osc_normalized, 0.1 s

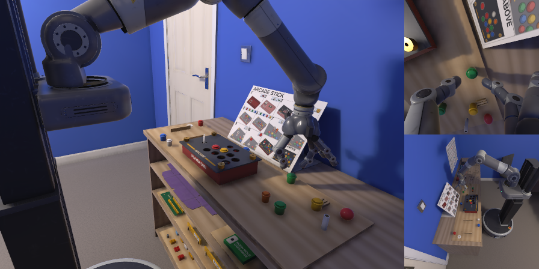R 653 -231 89, -1 1 -100, 89 -45 -1, 45, tips 0 -35 176, 30 125 157, 0 33 178, -30 125 156. Base. Camera -5 -688 477, 49 79 -36, 85 -53 1

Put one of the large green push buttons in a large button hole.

[0.000, 0.000, 0.000, 0.000, 0.000, 0.000, 0.40, 0.000, 0.000, 0.000, 0.000, 0.000, 0.000, 0.000, 0.000, 0.000, 0.000, 0.000, 0.000, 0.000, 0.000, 0.000]
